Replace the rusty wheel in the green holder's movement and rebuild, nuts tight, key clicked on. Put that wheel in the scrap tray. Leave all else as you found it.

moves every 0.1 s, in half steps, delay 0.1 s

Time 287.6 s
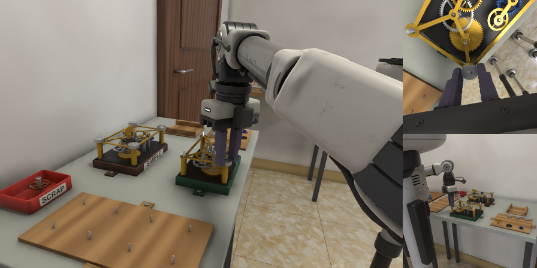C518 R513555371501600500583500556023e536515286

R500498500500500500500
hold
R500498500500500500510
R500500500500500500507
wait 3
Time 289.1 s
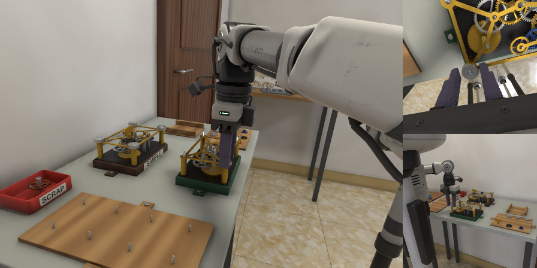C518 R513555371500600499522501598030e540505286

R500498500500384500500e523444506
R500500500500384500500e512472504
R500500500501386502500e507490500
R500500500501386502500e501502497
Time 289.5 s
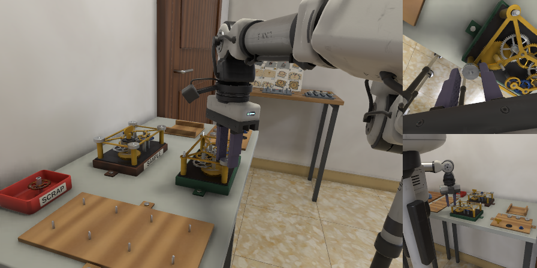C518 R513555371500600499440501580030e544496287

R500500500500384500500e503492501
R500500500500384500500e500500500
R500500500500386500500e500502500
R500500500501386502500e503498501
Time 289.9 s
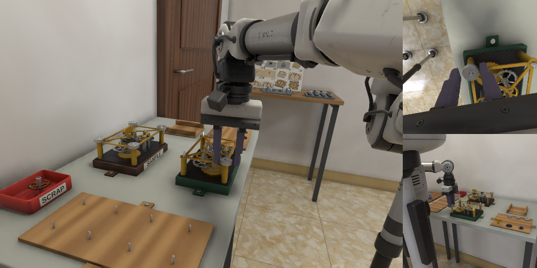C518 R513555371500600499400501508030e544495287

R500500500500386500500e499504498
R500500500500386500500e501496502
R498500501500384500500e498502501
R500500500498384501500e499500498
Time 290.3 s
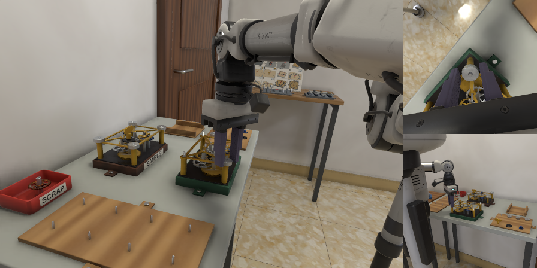C518 R513555371501600500428500431030e544495287

R500500500498386501500e499500498
R500500500501386502500e500504500
R500500500501384502500e503498501
R500500500500384500500e499504498
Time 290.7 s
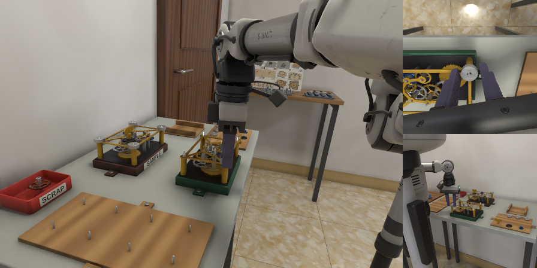C518 R513555371500600500505500400030e544495287

R500500500500386500500e500498500
R500500500500386500500e498502501
R500500500500386500500e507484503
R500500500500392500482
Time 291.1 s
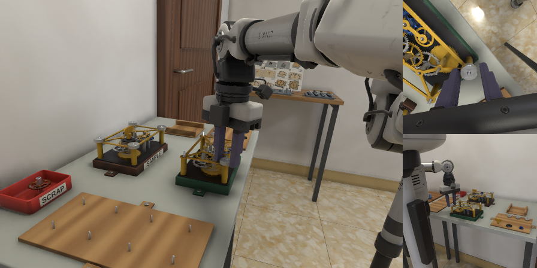C518 R513555371500600500579499438030e544495287

R500500500500432500500
R500500500500476500500
hold
hold
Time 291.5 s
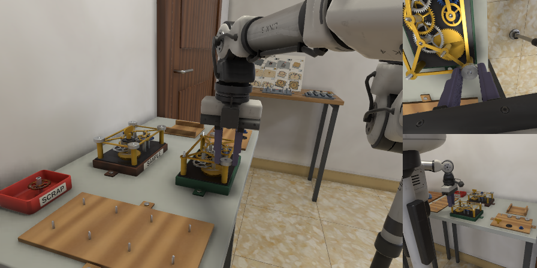C518 R513555371500600500599500485024e547490288

hold
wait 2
R502500499500546500500
R502500499500594500500e479552490
R502500499500614500500
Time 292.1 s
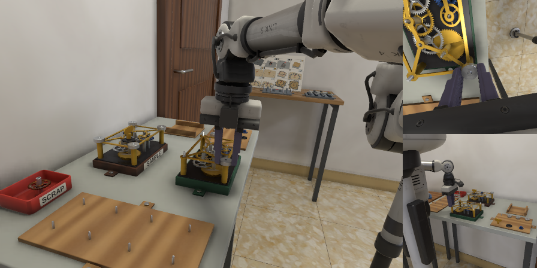C518 R513555371500600500596500474023e546491287

R503500501500606500500
R503500501500568500500
R503500498499528498500
hold
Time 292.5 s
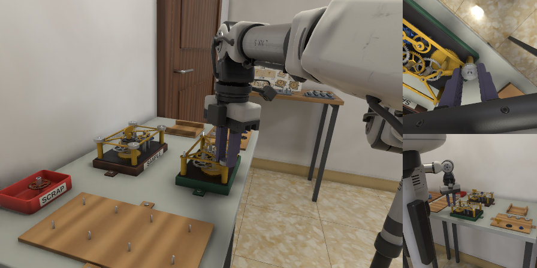C518 R513555371500600500558500418023e542501286

hold
R504500499499548498500e489526498
R504500499499594498500
R504500499499612498500
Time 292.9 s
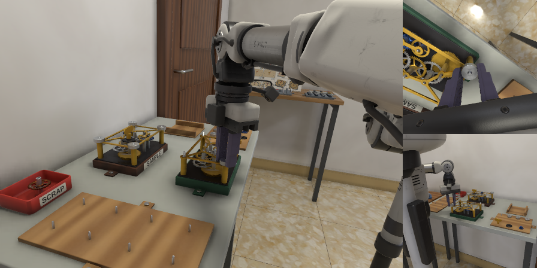C518 R513555371500600500545500411023e541503286

R503500498499606498500e486538500
R503500498499570498500e494514502
hold
hold
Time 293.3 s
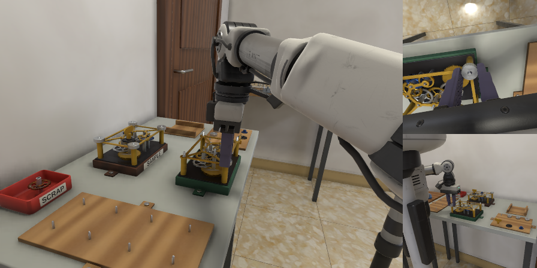C518 R513555371500600500478500403023e538510286

hold
R503500498499548498500e502496499
R503500498499596498500e500500500
R503500498499614498500e502496499
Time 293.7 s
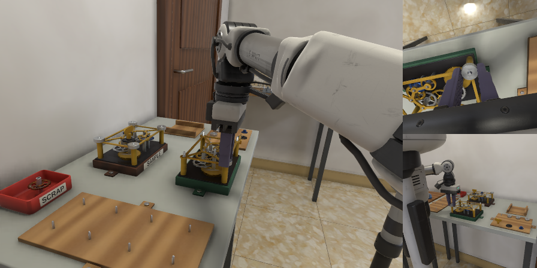C518 R513555371500600500464500407023e538510286

R503500498499606498500e502496499
R503500498499568498500
hold
R502500496499506498500
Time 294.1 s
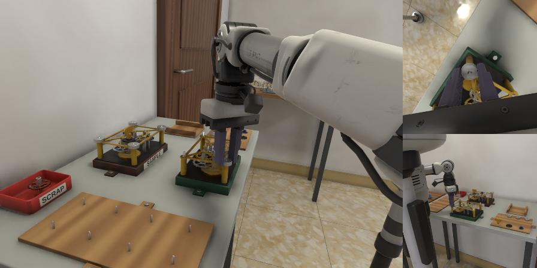C518 R513555371500600500413500451023e538510286

hold
hold
R503500498499548498500e502496499
R503500498499594498500e500500500
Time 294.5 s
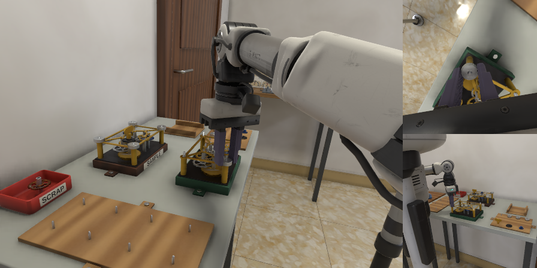C518 R513555371500600500412500453023e538510286

R502500496499614498500e502498499
R502498496499608498500e500500500
R502498496497568499500
R502498496497526499500
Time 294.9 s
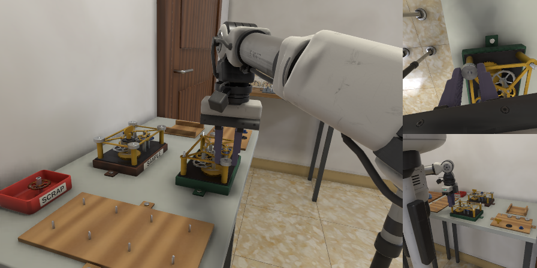C518 R513555371500600500403500524023e538510286

hold
hold
R502498496499548498500e503492501
R502498496499594498500e501494502
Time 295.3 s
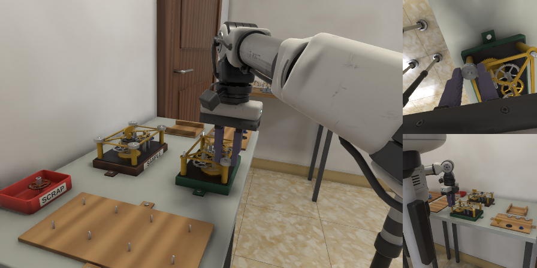C518 R513555371500600500406500534023e538510286

R501498497499614498500e502494499
R501498497497608499500e498496501
R501498497497570499500
hold
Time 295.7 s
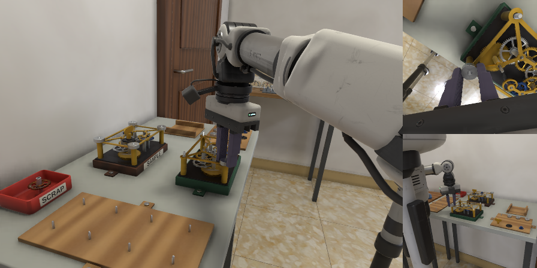C518 R513555371500600500451500587023e539509286

R502500499500510500500
hold
hold
R502500499499504498510
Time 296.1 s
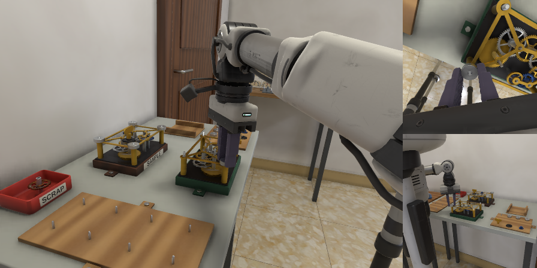C518 R513555371500600500462500592024e538510286

R502500499499504498508
hold
hold
R499496498
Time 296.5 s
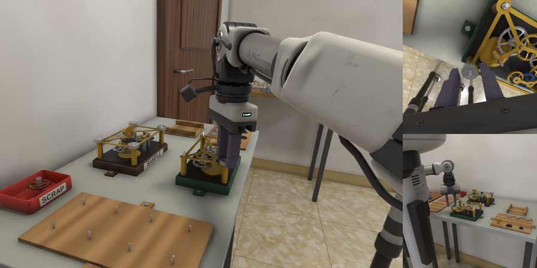C518 R513555371501600500463501593032e538510286

R500482500
R501468504500498500500
R500464524500490500500
R496472548500482500500
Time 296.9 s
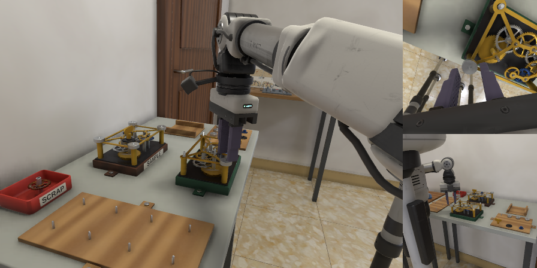C518 R513550372501600500462501592032e538508287

R497484577500470500500e450446558
R499496598500456500500
R499504605501448502500
R497508606501442502500e436468591
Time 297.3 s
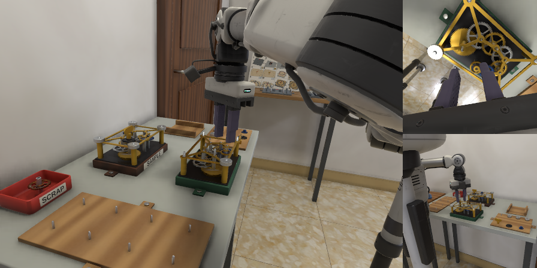C518 R513547389501600499439501579032e528497299

R497510606501436502500e433492596
R498514608501434502500e431514602
R497516606501432502500e441512603
R499518605503432501500e449520602
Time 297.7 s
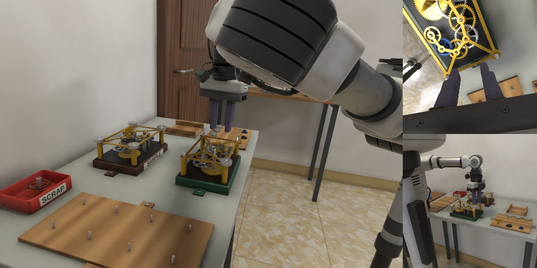C518 R512550412500600499410501543032e514494320

R499520605503434501500e460512602
R497524603500436500500
R497526603500442500500
R496530602501448502500
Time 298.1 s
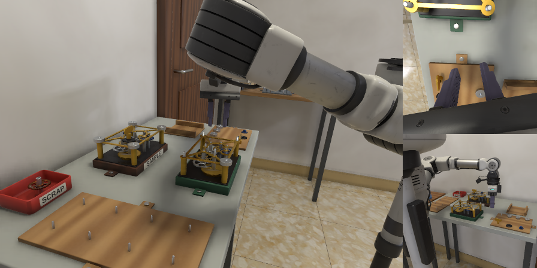C518 R512554435501600499400501496032e505496343

R496534594501458502500
R497536582501468502500
R498534557503482501500
R498530533
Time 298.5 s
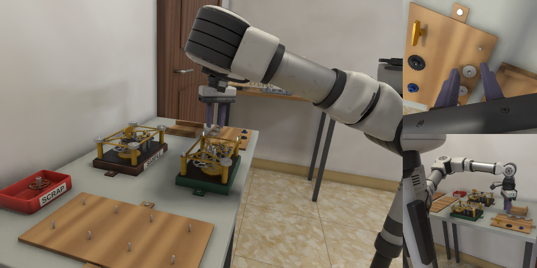C518 R512562454501600499405500468032e503496363

R499518513
hold
R500500500500500500500
hold
hold
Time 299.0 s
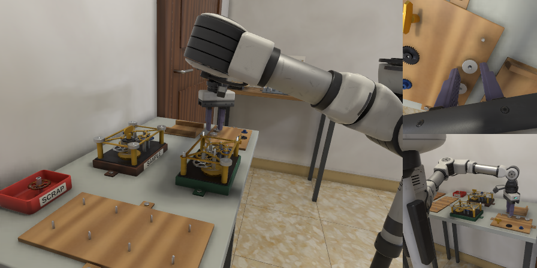C518 R511565457501600500406500467032e503498367

R501510497
R501520497501500502500
R500522500
R500518500
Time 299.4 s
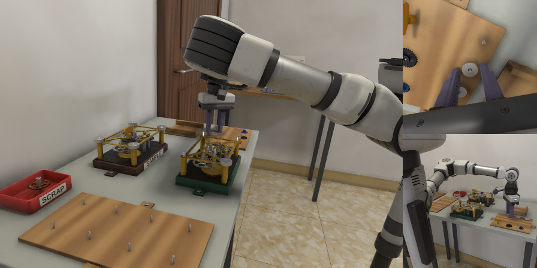C518 R511567456500600500406500467032e503499367

R500512500
hold
hold
R500500500500500500488
hold
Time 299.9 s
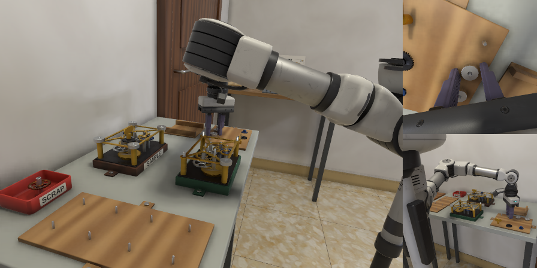C518 R511569456500600500406500467032e502500367

hold
hold
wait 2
R500494500
R500486500
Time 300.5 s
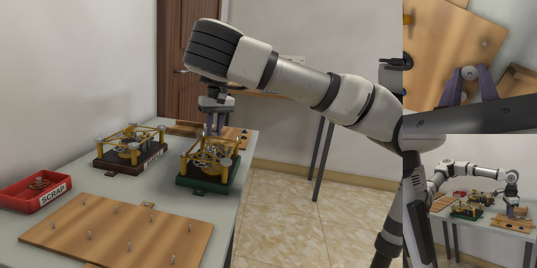C518 R511569456500600500406500467024e502500367

R500476500
R499470496500498500500
R495466482500482500500
R491464462500460500500e500492461
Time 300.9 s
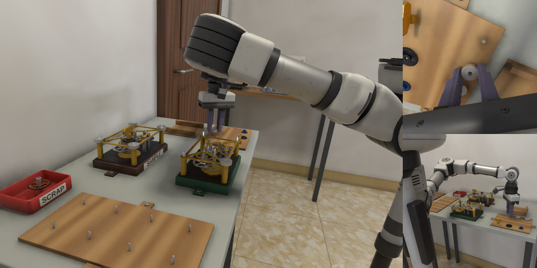C518 R511565456500600500406500466024e503498367

R487462441500430500500e500496440
R482462427500408500500e502500424
R482464423500396500500e506498423
R483468425499392498500e508500427
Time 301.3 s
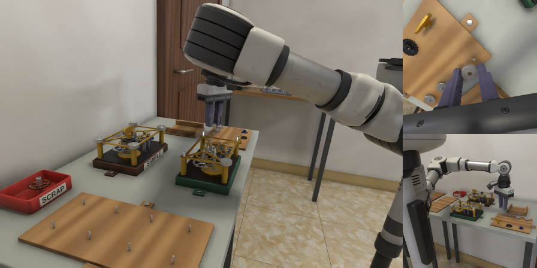C518 R509557445499600500432500427024e503496354

R483472425499392498500e513496426
R482474423500394500500e523482424
R481478419500402500500e524496421
R481482419500414500500e522508422
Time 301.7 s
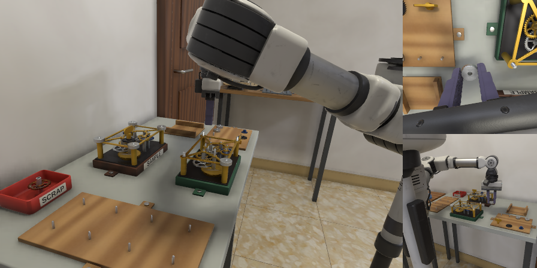C518 R505550428500600500505500400024e506495338

R485494435500444500500
R491504458499476498500
R495506482499494498500
hold
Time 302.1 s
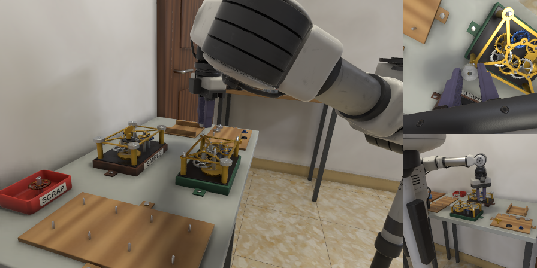C518 R502549414500600500546500411024e511496325

R500500500
hold
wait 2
R500502500
R502506499
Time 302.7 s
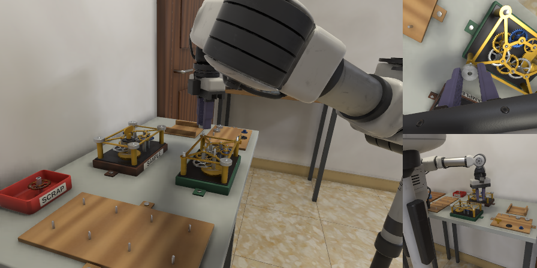C518 R501549414500600500547500412024e511496324

R502510499
R502512499
R501512502
R500510500
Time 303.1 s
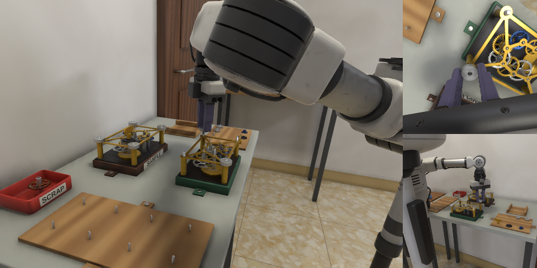C518 R502551413500600500547500411024e511497324

R500510500
R500512500
R500510500
hold
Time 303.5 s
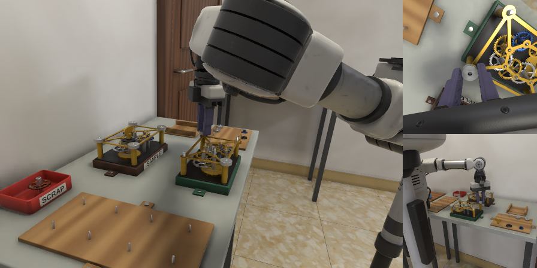C518 R502554413500600500547500412024e510498324

hold
R500500500500546500500
R501500502500594500500
R501500502500614500500e487542502
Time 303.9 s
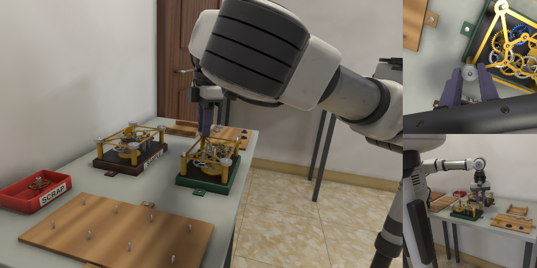C518 R502554413500600500525500403024e510499324

R501500502500614500500
R501500502500614500500
R501500502500616500500
R501500502500616500500e495518503
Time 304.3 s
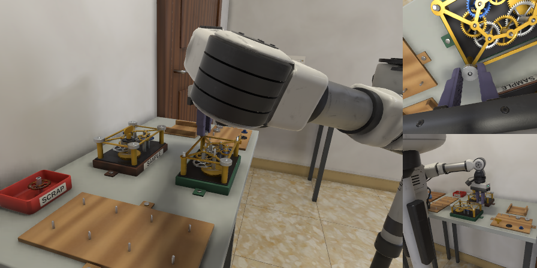C518 R502554413500600500444500417024e508507324

R501500502500616500500e499500503
R502500503500616500500
R502500503500616500500e496510505
R502500503500616500500e501494502
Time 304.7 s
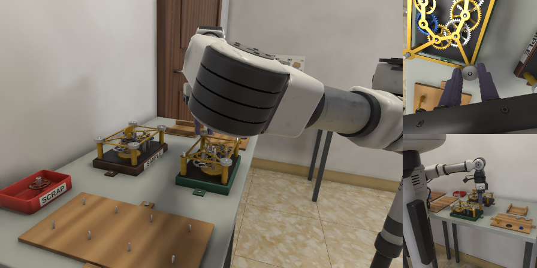C518 R501554413500600500401500488024e507509324

R502500503500616500500
R502500503500616500500e499500503
R502500503500616500500e501492502
R504500502500616500500
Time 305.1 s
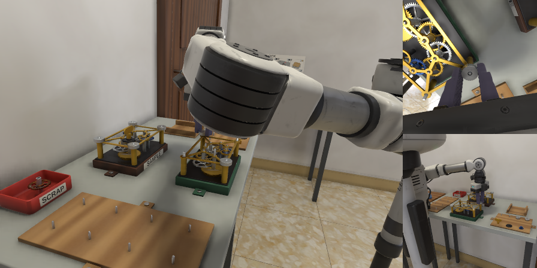C518 R501554413499600500426500567024e507510324

R504500502499616498500e499498503
R501500502499614498500e501492502
R501500502500614500500
R501500502500616500500e498506501
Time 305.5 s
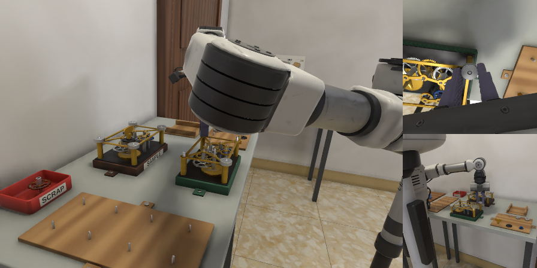C518 R502554413500600500502500600024e507509324

R501500502500616500500e501494502
R501500502500616500500
R501500502500608500510
R502500503500568500506
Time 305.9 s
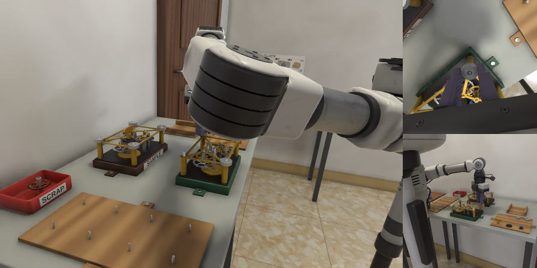C518 R502554413500600500577500564024e507510324

hold
R501500502500504500500
R500500500500492500500
R500500500500450500500
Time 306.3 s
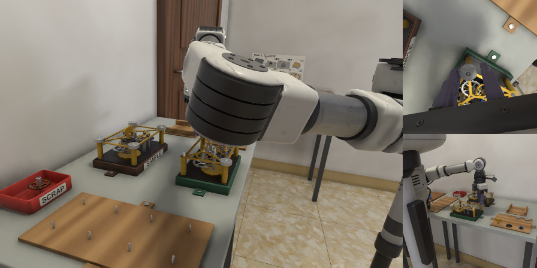C518 R502554413500600500588500548030e506513325

R500500500500406500500
R499500498500384500500
R499500498500380500500
R500500500500378500500
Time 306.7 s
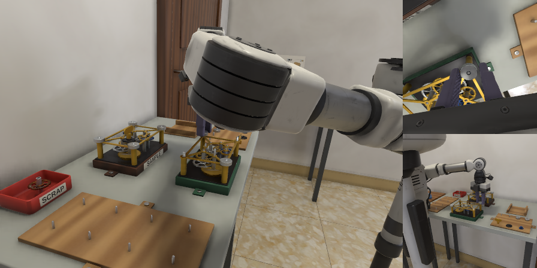C518 R502554413500600500538500593030e507508324

R501498502503378501500e514458495
R498500501503380501500
R499500498502380499500
R499500498500380500500e510472500
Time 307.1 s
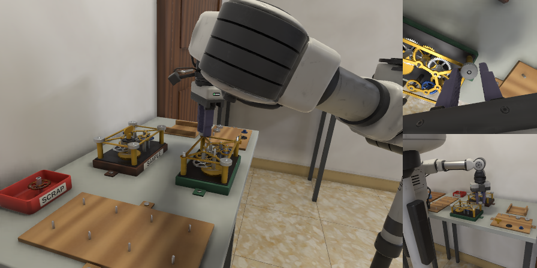C518 R502554413500600500451500587030e510500324

R500498500500380500500e503490501
R501500502502380499500
R500500500502380499500e500502500
R500500500500378500500e500502500
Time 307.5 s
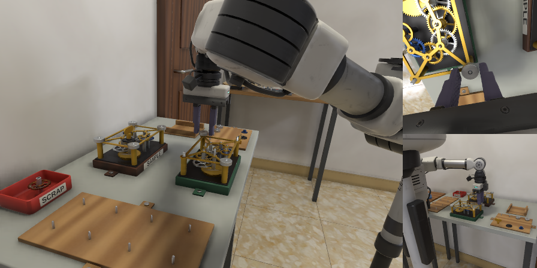C518 R502554413500600500401500516030e511495324

R500500500500378500500e497508499
R500500500501380502500e500500500
R500500500501380502500e497508499
R500500500500380500500
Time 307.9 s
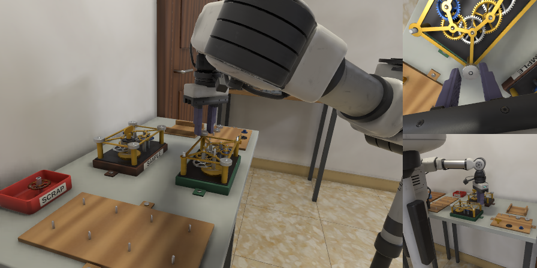C518 R502554413500600500426500433030e511496324

R500500500502380499500e498504501
R500500500500378500500e500500500
R500502500500378500500e500500500
R500500500500380500500e501496502
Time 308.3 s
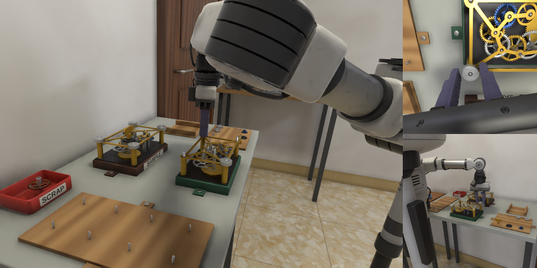C518 R502554413500600500506500400030e511496324

R500498500501380502500e499504498
R500500500501380502500e499502498
R500500500502388499489
R500500500502428499500
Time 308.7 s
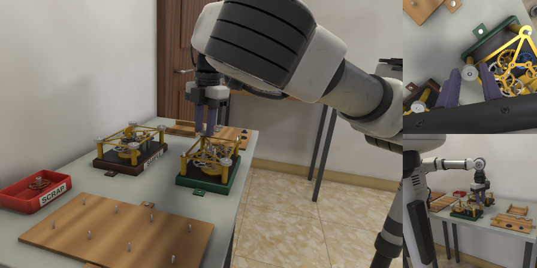C518 R502554413500600500581501442030e511496324

hold
hold
hold
hold
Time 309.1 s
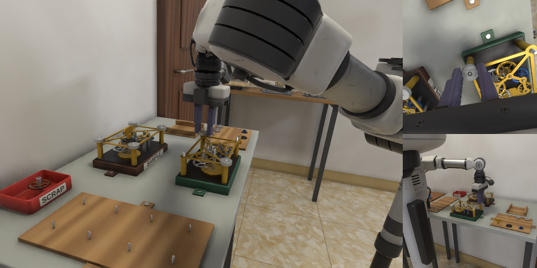C518 R502554414500600501592501460024e512493324

R502500499499508498500
R502500499497550499500
R502500499498594501500e486538500
R501500502500616500500
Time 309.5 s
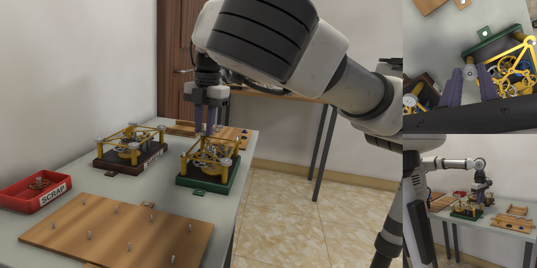C518 R502554413500600500579500439024e511495324

R501500502499622498500
R501500502500624500500
R500500500500622500500
R501500502500622500500e489540505
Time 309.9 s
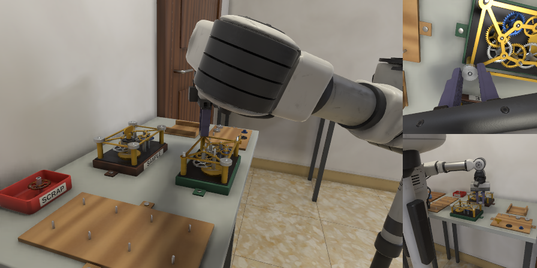C518 R502554413499600500503500400024e508503324

R501500502500622500500
R501500502499622498500e497510502
R501500502499622498500e499498503
R501500502500622500500
